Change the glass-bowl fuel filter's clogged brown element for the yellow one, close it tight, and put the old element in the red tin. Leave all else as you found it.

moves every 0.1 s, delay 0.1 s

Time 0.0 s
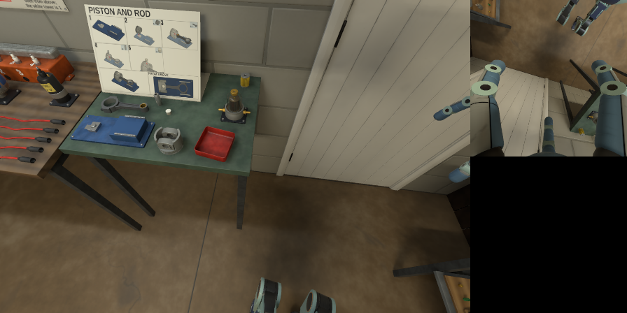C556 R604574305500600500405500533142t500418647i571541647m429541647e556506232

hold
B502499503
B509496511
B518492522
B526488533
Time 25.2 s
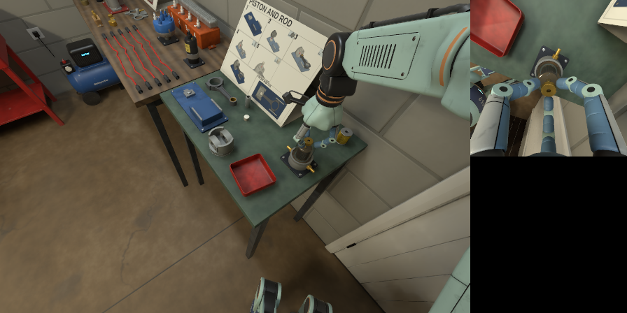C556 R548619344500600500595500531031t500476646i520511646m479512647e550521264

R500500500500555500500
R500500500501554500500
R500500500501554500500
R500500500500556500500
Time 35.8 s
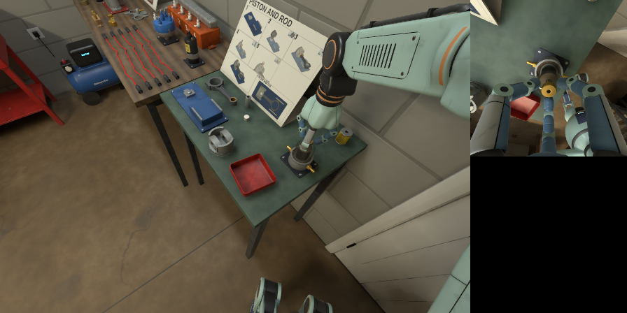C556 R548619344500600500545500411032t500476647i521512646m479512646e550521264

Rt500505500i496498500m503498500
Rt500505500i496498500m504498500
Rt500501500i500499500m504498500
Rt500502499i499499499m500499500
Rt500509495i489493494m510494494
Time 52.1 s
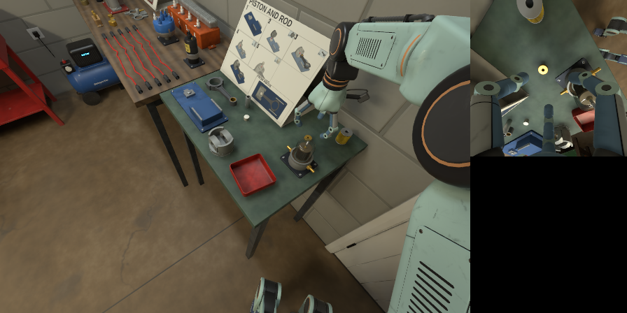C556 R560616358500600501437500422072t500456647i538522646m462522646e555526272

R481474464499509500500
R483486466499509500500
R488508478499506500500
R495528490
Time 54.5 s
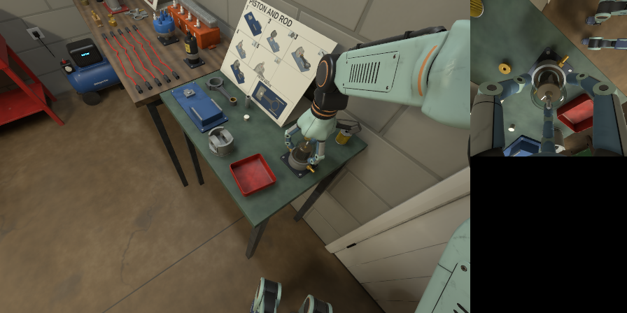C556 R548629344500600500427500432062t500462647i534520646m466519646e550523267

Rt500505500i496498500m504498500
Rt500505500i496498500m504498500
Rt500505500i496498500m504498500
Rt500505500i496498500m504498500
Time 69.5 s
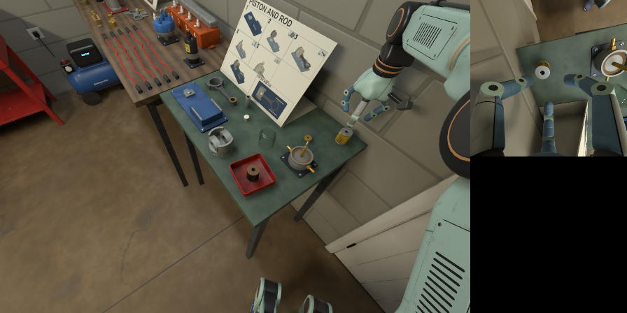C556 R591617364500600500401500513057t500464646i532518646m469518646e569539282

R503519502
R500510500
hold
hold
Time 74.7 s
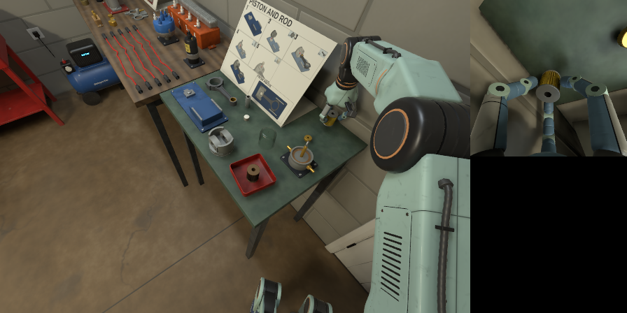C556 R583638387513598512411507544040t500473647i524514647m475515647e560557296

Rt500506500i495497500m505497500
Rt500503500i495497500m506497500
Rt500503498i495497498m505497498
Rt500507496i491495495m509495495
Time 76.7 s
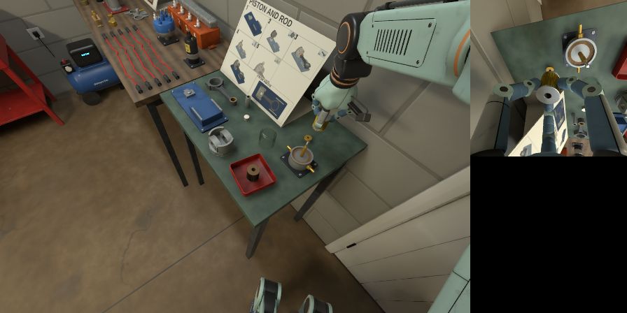C556 R556610353509598517400508505032t500477646i521512647m478512646e550519260

R477489471499490501500
R484493480499493500500
R492497490499496500500
hold
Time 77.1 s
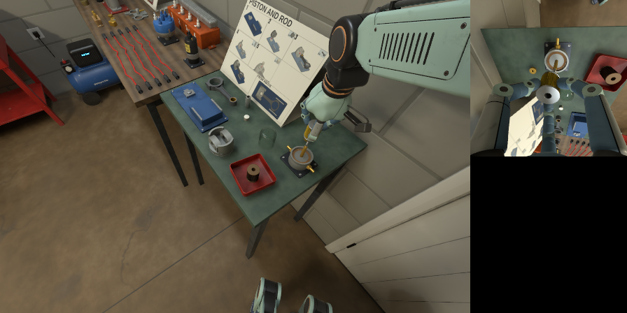C556 R548606344506598517401508493032t500477646i521512647m478512646e549514251

hold
hold
R500500500
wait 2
R501505500498500501500
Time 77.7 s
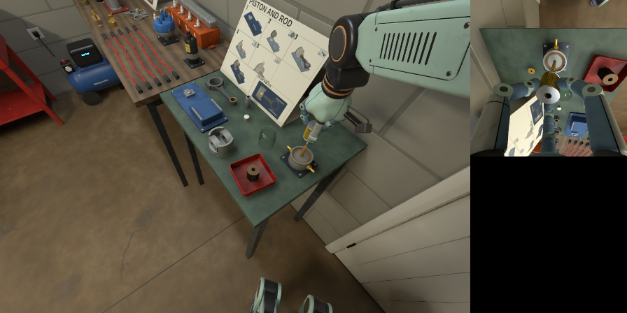C556 R548606344506598517401507493032t500477646i521512647m478512646e549514251

R501512499497500501500
R501518499498500501500
R500521500
R500522500
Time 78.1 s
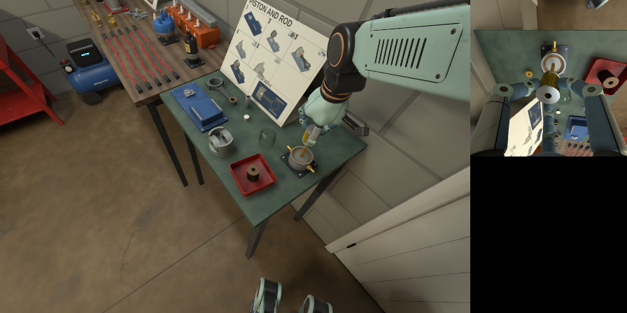C556 R552610342505599514400506492032t500477646i521512647m478512646e553514253

R500522500
R501523500
R501523500
R500520500
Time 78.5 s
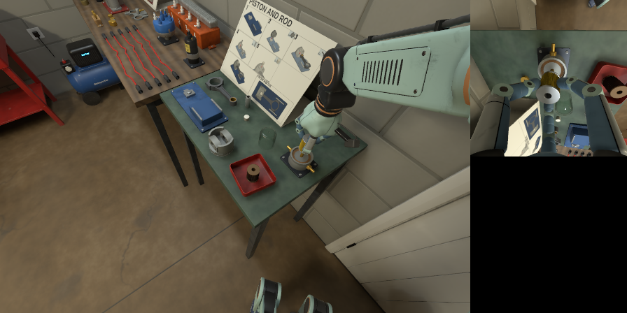C556 R552620342505599514400506492032t500477646i521512647m478512646e553516257

R500517500
R500513500
R500509500
R500504500
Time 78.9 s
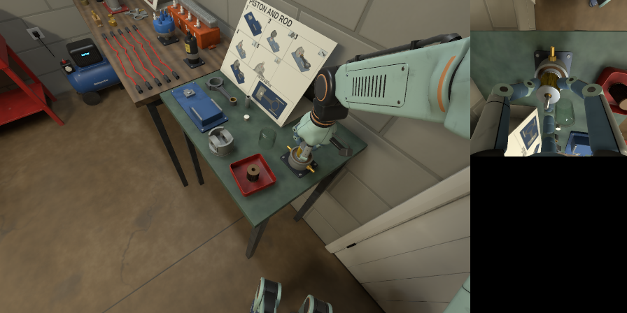C556 R549629343505599514400506493032t500477646i521512647m478512646e549519261

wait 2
R500501500
Rt500507498i490495496m509494497
Rt500502499i497498499m503498499
Rt500499500i501501500m499501500
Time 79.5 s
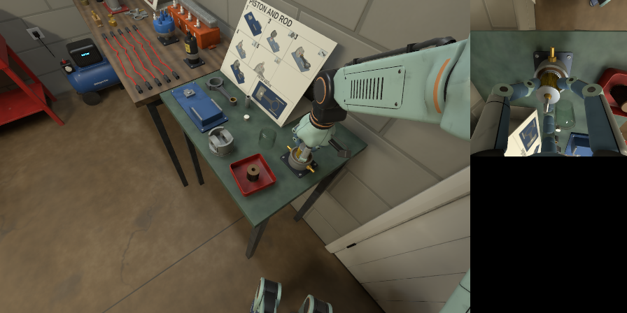C556 R549629343505599514400506493033t500476646i521512646m478512646e549519262

Rt500497500i503502500m497502500
Rt500495500i504502500m496503500
Rt500482500i515509500m485509500
Rt500482500i516509500
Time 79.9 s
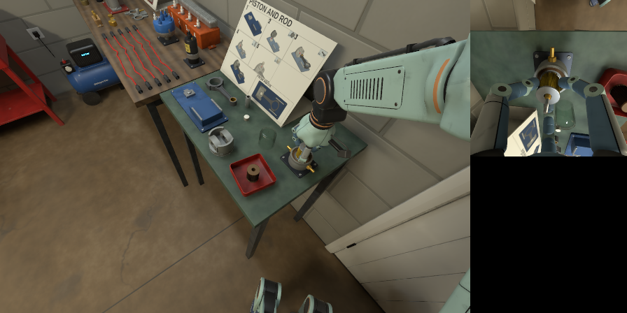C556 R549630343505599514400506493041t500472646i524514647m475515647e549519262

Ri512507500
Rt500495500
hold
R500499500499500500500
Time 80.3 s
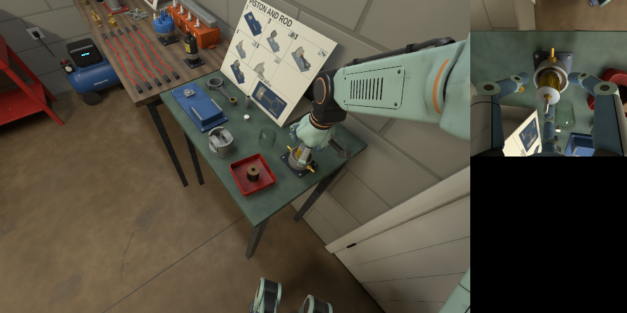C556 R549630343505599514400506493072t500456647i538522647m462522647e549519262

R500494500497500501500
R499487501495500502500
R497476503494499502500
R492468507494496502500
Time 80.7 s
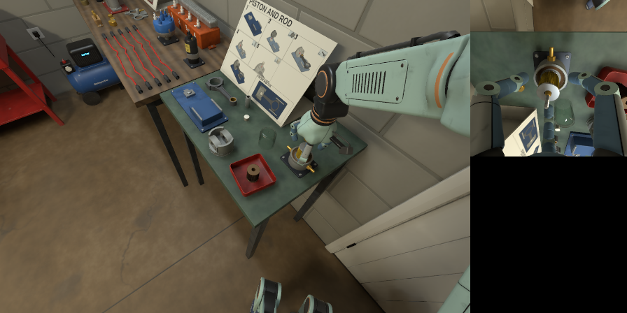C556 R548625343503600509400504492072t500456647i538522647m462522647e549520262

R480474515494491502500
R469485524494487501500
R463498529496485501500
R462506529499484501500
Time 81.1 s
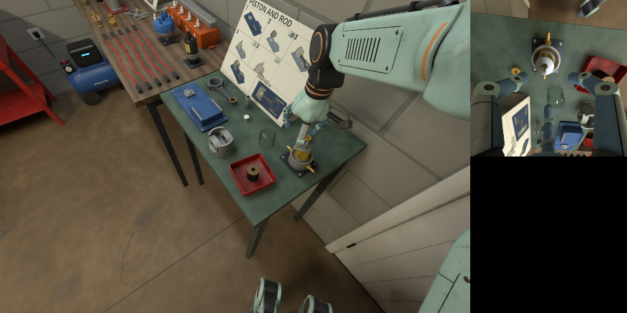C556 R538616351500600500403501477072t500456647i538522647m462522647e545525271

R466510525501486500500
R471512521501488500500
R481513515500492500500
R491513507500496500500
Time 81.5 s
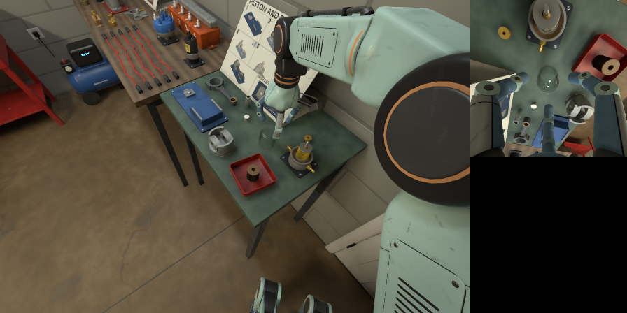C556 R524621361500600500409500458072t500456647i538522647m462522647e539534280

R498508502
hold
hold
hold
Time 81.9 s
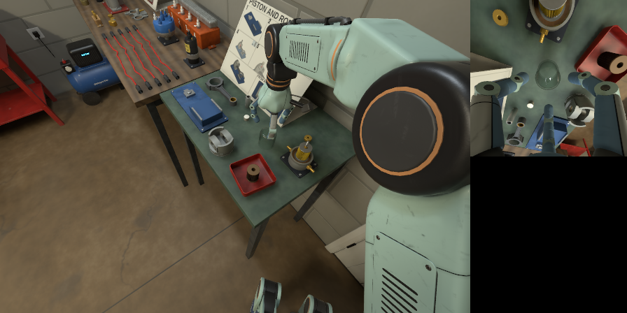C556 R523623362500600500410500456072t500456647i538522647m462522647e539534281

hold
R500506500
R500514501
R500523501
R500528500
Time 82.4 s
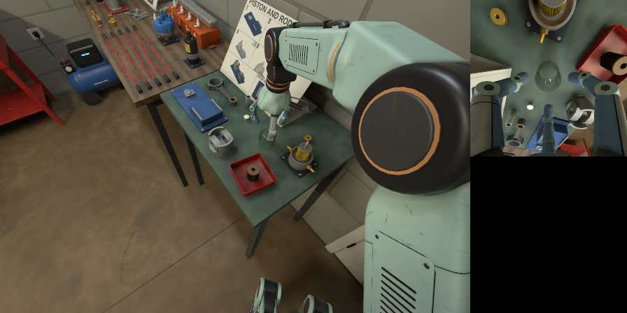C556 R523627363500600500410500457072t500456647i538522647m462522647e539536282

R500525500
R500517500
R500509500
hold
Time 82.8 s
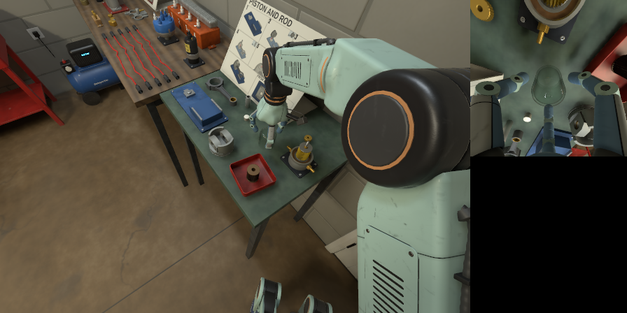C556 R527635361500600500410500456072t500456647i538522647m462522647e542537283

hold
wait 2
Rt500505500i496497500m504497500
hold
Rt500505500i495497500m504497500
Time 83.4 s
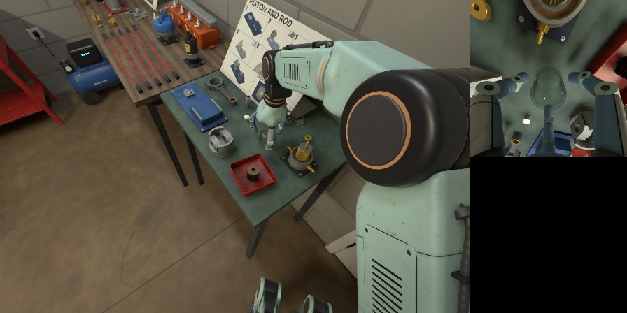C556 R523637363500600500410500457069t500458647i537521647m463521647e538538284

Rt500505500i495498500m505498500
Rt500505500i495498500m505498500
Rt500505500i495497500m505498500
Rt500505500i495497500m505497500
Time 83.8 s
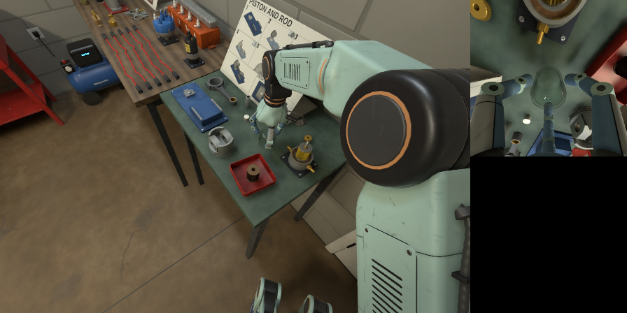C556 R523637363500600500410500457056t500464647i531518647m468519647e539538284

Rt500501500i495497500m504497500
Ri500499500m504497500
Rt500504499i495497499m504498499
Rt500511497i489493496m510495496
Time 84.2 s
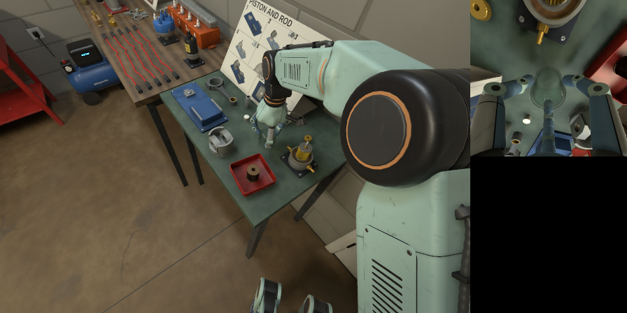C556 R523637363500600500410500457052t500465647i530517647m471516647e538538284

Rt500516495i482490493m516492494
Ri482489492m516490493
hold
hold
R500493500i483489493m516491494
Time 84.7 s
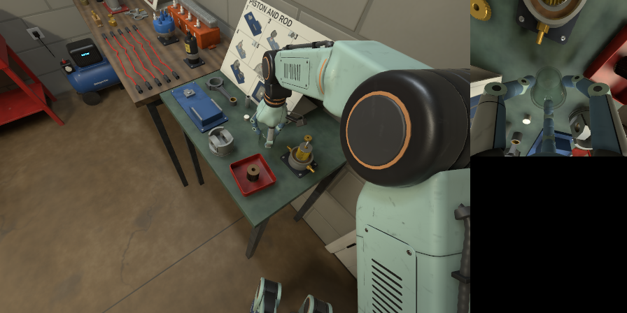C556 R527635361500600500410500456049t500467646i528517647m472516646e542537283

R501485499
R504472496500498500500
R509462493500497500500
R516458488500495500500
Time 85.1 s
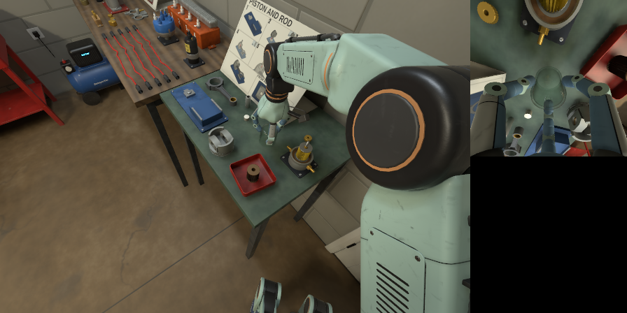C556 R528626360500600500411500455049t500467646i528517647m472516646e544532278

R522461483500492500500
R527464479500490500500
R531465477499490500500
R531468477499490500500
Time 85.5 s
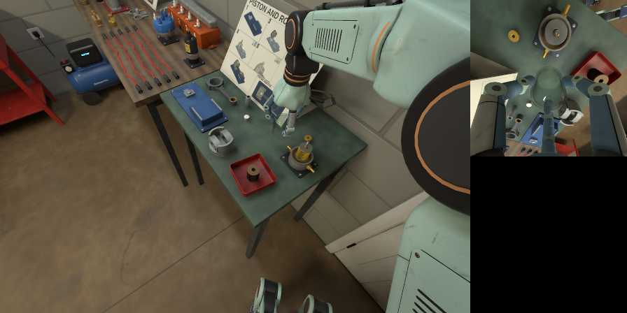C556 R538609352500600501417500444049t500467646i528517647m472516646e549522267

R530473477499489500500
R525491481500491500500
R519512486500494500500
R510525493
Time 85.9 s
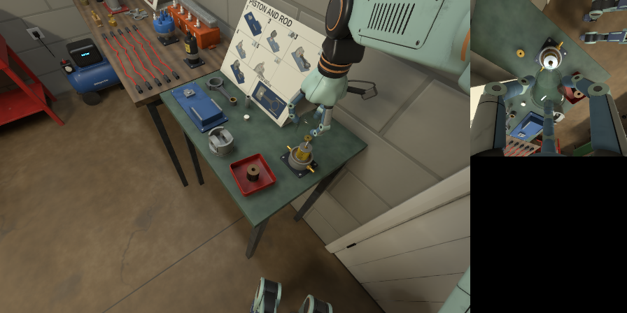C556 R546604345500600501426500433049t500467646i528517647m472516646e549518260

R503530499499499499500
R500531500i484488493
R499530500
R500524500
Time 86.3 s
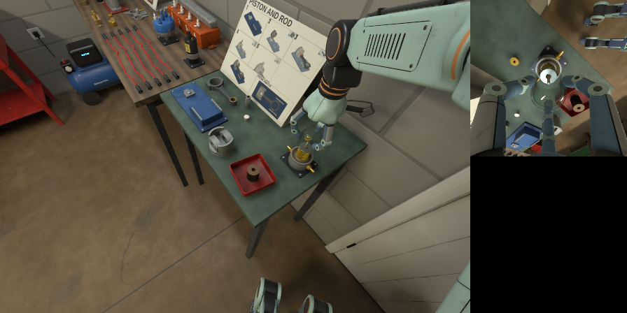C556 R552615342500600500427500432049t500467646i528516647m472516646e553519262

R500518500
R500512500
R500508500
R500504500
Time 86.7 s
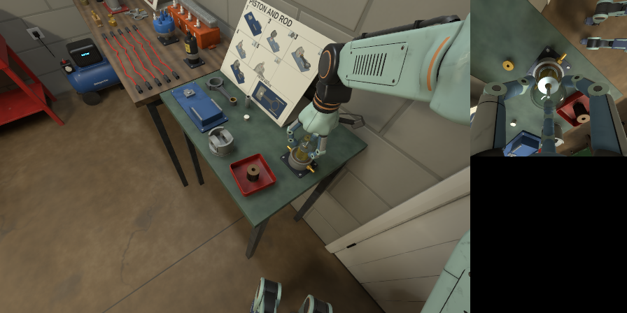C556 R552623342500600500427500432049t500467646i528516647m472516646e553520265

hold
hold
hold
R500503500
R500506500
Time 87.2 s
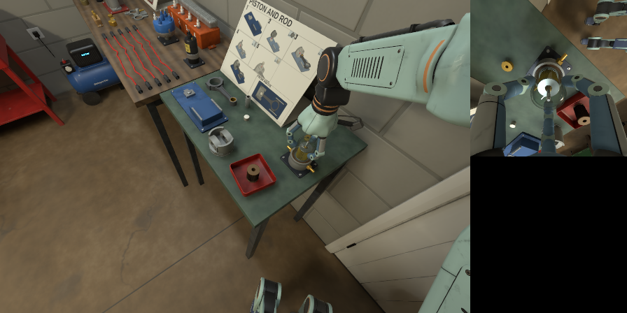C556 R548626344500600500427500432049t500467646i528516647m472516646e549522267

R500508500
R500507500
R500504500
hold
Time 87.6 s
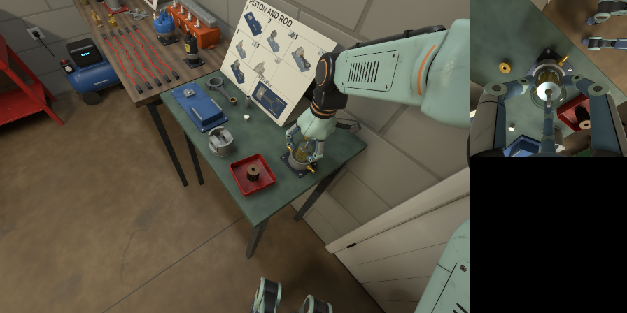C556 R552627342500600500427500432049t500467646i528516647m472516646e553521266

hold
R500501500t500507498i492494497m508495497
Rt500501500i499500500m501500500
Rt500498500i502501500m498501500
Rt500496500i503502500m496502500
Rt500491500i507504500m492504500
Rt500492500i507504500
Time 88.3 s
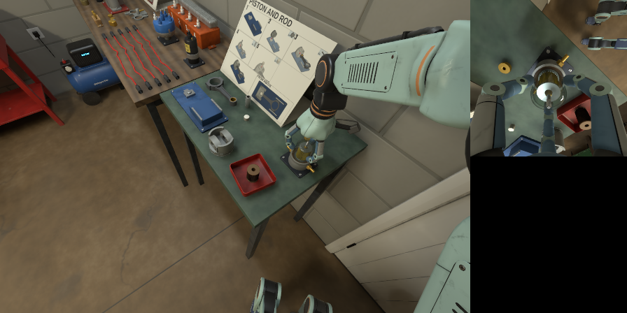C556 R548629344500600500427500432058t500462647i532519647m468518646e549523268

Rt500495500i505502500
Rt500499500m498501500
R500496500
R500491500
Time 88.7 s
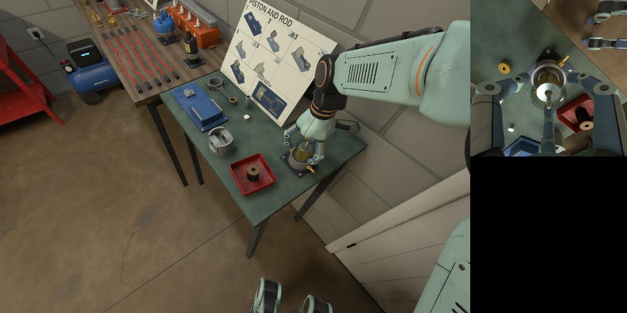C556 R548628344500600500427500432068t500458647i537521647m464521646e550523267

R500480500
R500468500
R503463505500498500500
R508466514500496500500
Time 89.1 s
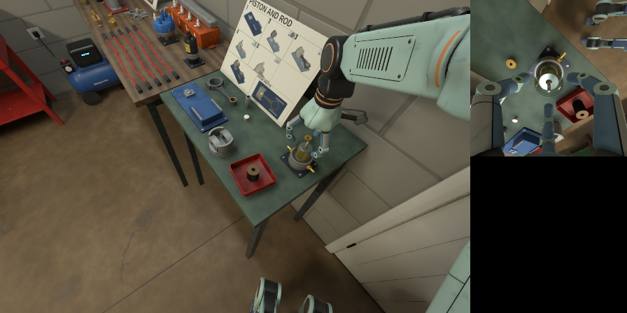C556 R552614343500600500428500431068t500458647i537521647m464521646e553519262

R513484525500494500500
R517507533500492500500
R518524536500491500500
R517531534500491500500
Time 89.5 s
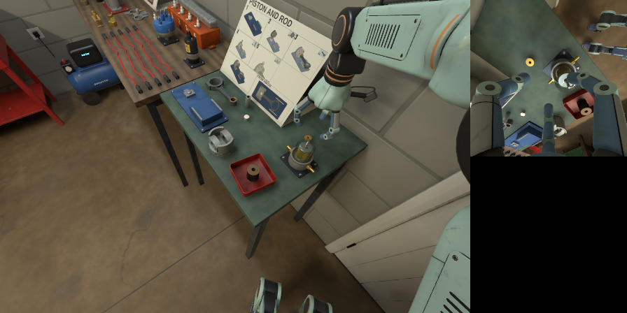C556 R555616358500600500436500423068t500458647i537521647m464521646e552528274

R513533527501493500500
R509536518501496500500
R505533510501498500500
R502524504
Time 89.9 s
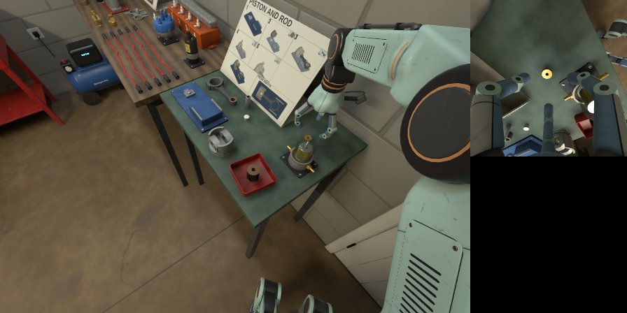C556 R563629365500600500442500419068t500458647i537521647m464521646e557537283

R500513500
R500506499
R500501500
hold
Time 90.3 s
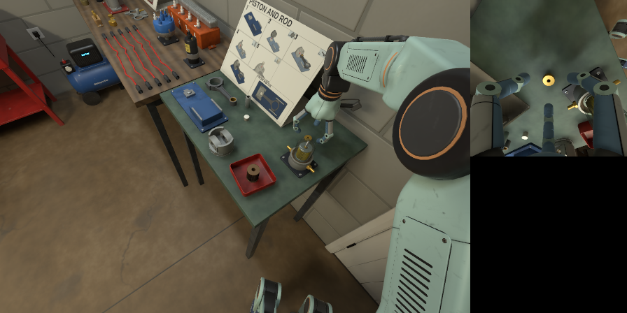C556 R560635366500600500442500419068t500458647i537521647m464521646e554540285

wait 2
R500505500t500505500i495498500m504498500
R499512501
R499516501t500505500i495498500m504498500
R500517500t500505500i495497500m504498500
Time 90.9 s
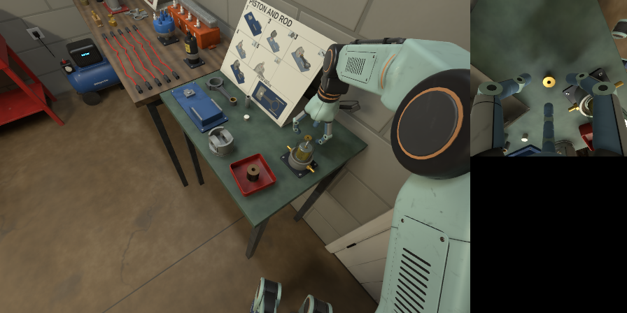C556 R559638366500600500442500419061t500462647i533519647m467519646e554541286

R500515500t500505500i496497500m504497500
R500511500t500504500m504497500
Rt500504499i495497499m505497499
R500501500t500501500i499500500m501500500
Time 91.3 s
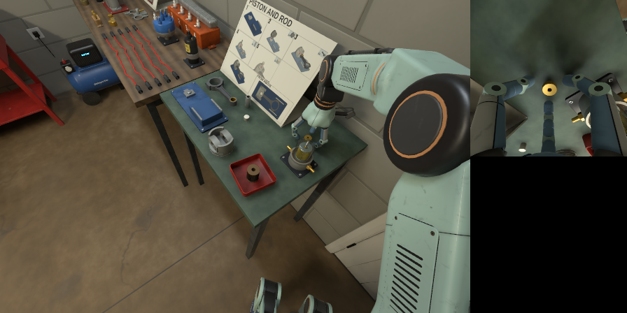C556 R559644366500600500442500419050t500467647i529517647m471517646e554543288

hold
hold
Ri501500500
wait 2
Rt500505500i496498500m504498500
hold
Rt500505500i496498500m504498500
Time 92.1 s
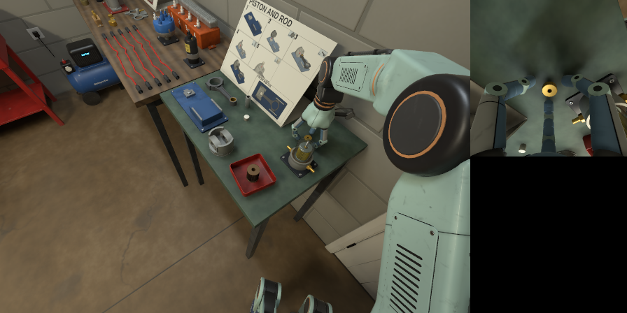C556 R559644366500600500442500419046t500470647i527515647m473516646e554543288

Rt500505500i496497500m504497500
Rt500505500i496497500m504497500
Rt500505500i496498500
Rt500505500i495498500m504498500
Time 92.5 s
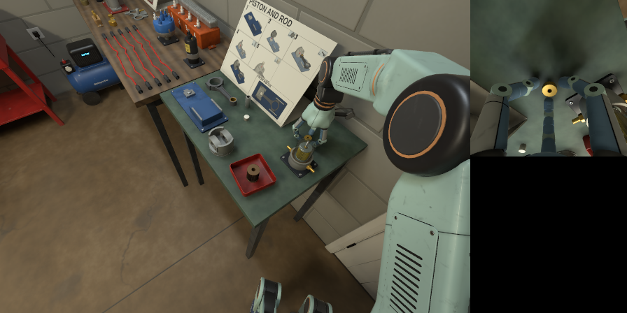C556 R559644366500600500442500419034t500476647i522512647m478513646e554543288

Rt500505500i496498500m504498500
Rt500505500i496497500m504498500
Rt500505500i496497500m504498500
Rt500503500i495497500m504498500
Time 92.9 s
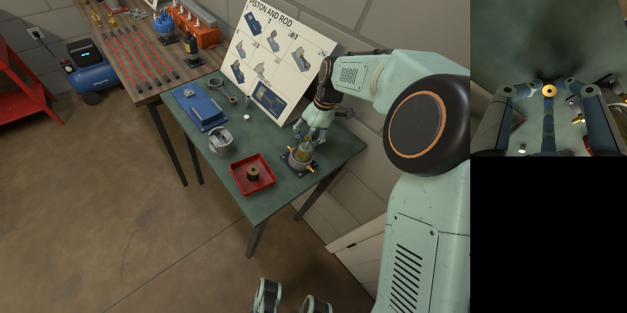C556 R559644366500600500442500419024t500482647i518510647m482511646e554543288

Rt500499500i500500499m504498500
Rt500508496i490494494m509494495
Rt500517492i480488488m518489489
Rt500520490i476486486m521488486
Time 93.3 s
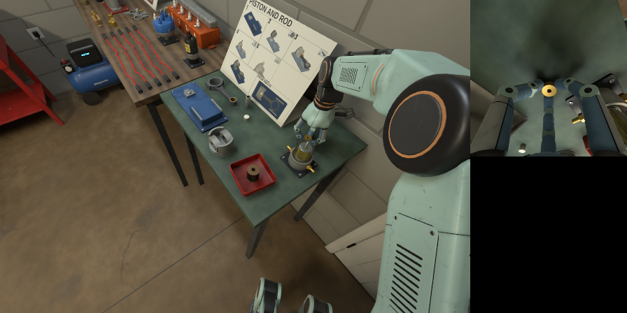C556 R559644366500600500442500419020t500483647i516509646m484509646e554543288

Rt500516492i481489489m517491490
hold
hold
R500493500m517490490
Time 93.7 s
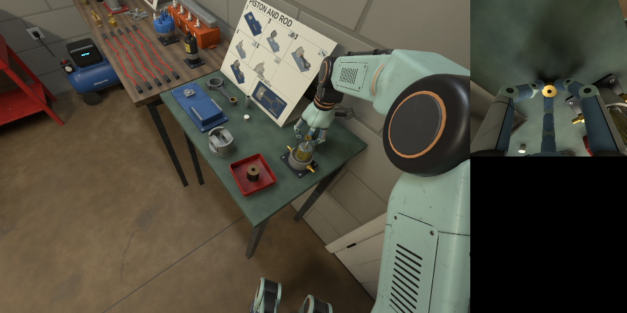C556 R559644366500600500442500419019t500484646i516510646m484509646e554543288

R500485499
R498473497500499500500
R496463493500498500500
R493457485500496500500
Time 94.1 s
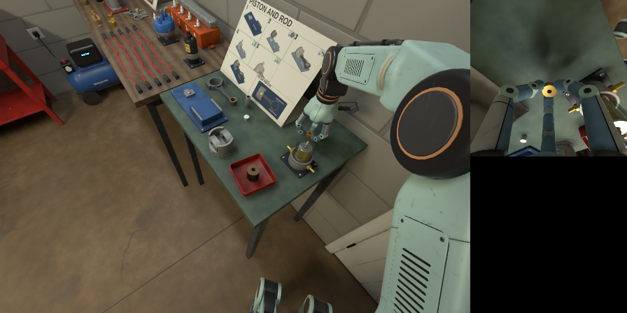C556 R562631363500600501443501418019t500484646i516510646m484509646e557536282

R490458479499494500500i482488490
R488458474499493500500t500517491i480486488m520489488
R487461473499493500500t500519490i478485486m522488486
R486462472500493500500t500521488i475484483m524486484
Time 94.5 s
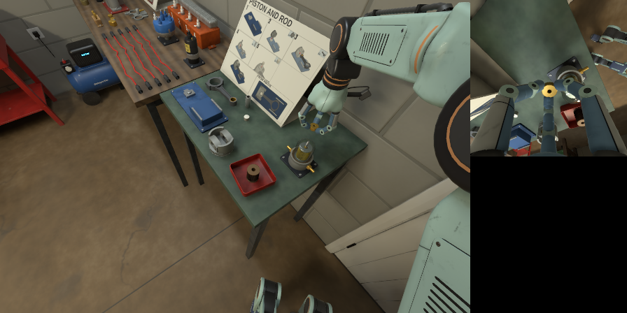C556 R554615355500600500451500413019t500484646i516509646m485509646e551526271

R486466472500493500500
R488486477499494500500
R492508484499496500500
R496520493t500518491i477486486m521488487
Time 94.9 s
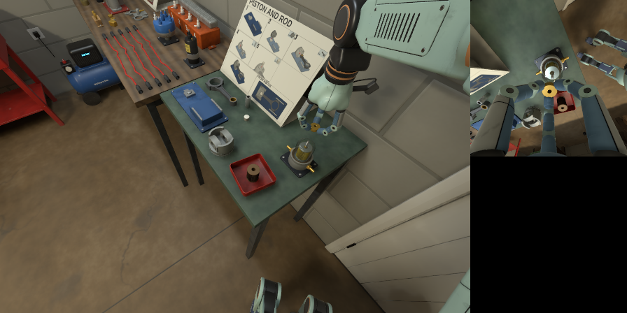C556 R549608345500600501459501409019t500484646i516509646m485509646e550519261

R499521498t500514493i482488489m517490490
R500517500
R500512500
R500509500
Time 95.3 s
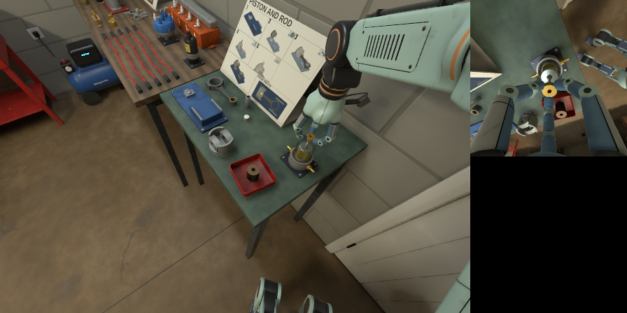C556 R552614343500600500459500409019t500484646i516509646m485509646e553518261

R500507500
hold
R500501500
hold
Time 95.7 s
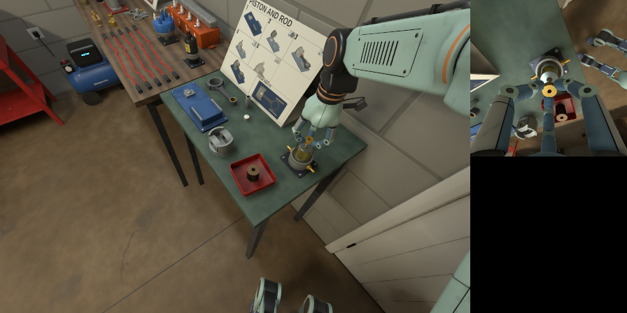C556 R552616343500600500459500409019t500484646i516509646m485509646e553518262

hold
R500501500
R500503500
R500504500
R500504500500501500500
R500502500500511500500
